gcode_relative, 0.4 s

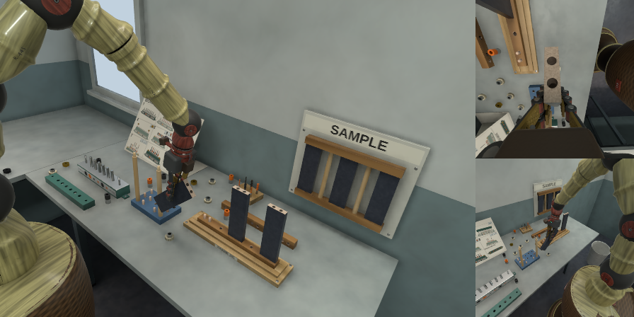R 477 -164 190, 3 20 -98, -98 19 1, 15. Base. Camera -219 -688 812, 80 35 -48, 44 -89 9

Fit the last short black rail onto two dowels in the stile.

G91 G1 X79.2 Y-51.2 Z4.0 A-28.5 B5.4 C-1.6 S0.0
